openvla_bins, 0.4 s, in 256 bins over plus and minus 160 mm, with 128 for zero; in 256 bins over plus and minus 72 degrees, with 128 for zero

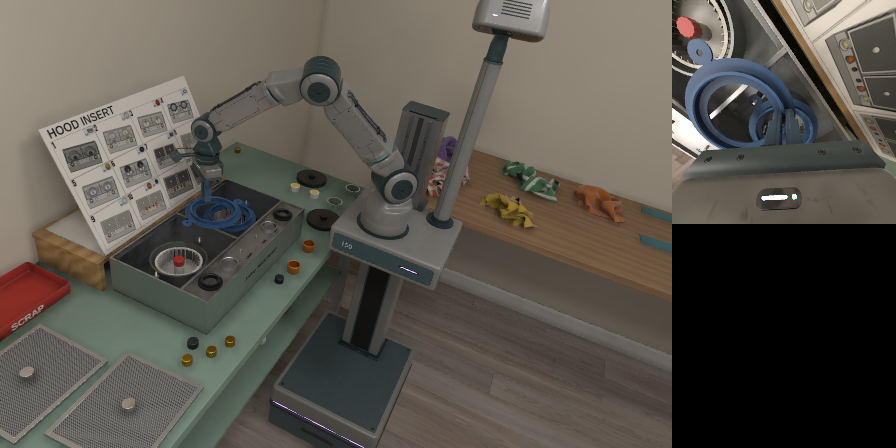R -387 -81 1511, -16 82 55, -53 -54 65, 5. Base. Camera 1834, 16 -82 -56

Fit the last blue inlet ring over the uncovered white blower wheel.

88 169 57 131 112 117 1 128 128 128
